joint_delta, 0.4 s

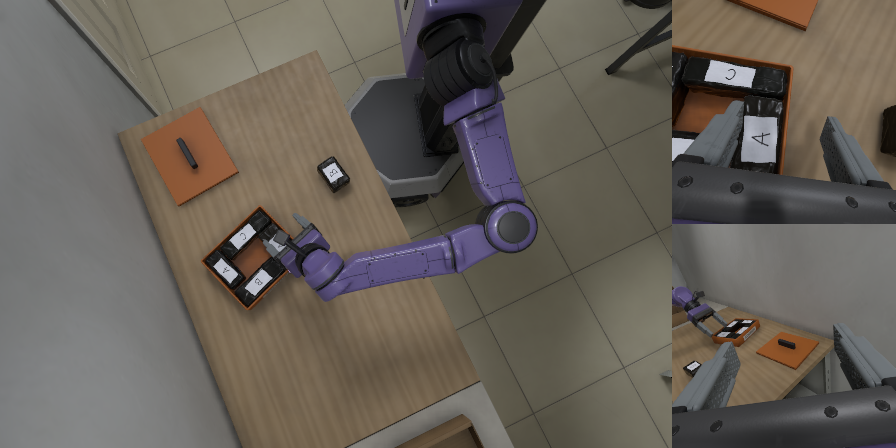R joints 140 78 35 125 21 -25 82, 498 -144 292, 45 89 -9, 89 -45 2, 94. L joints 123 110 51 102 98 75 -90, 434 458 85, 42 -57 -71, -80 -60 0, 77. Torso joints 708. Base. Camera 345 643 1118, -3 -18 -98, -99 12 0

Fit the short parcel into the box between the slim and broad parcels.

R503500499500498500503500 L415647588708445532521500 T499 B500500500
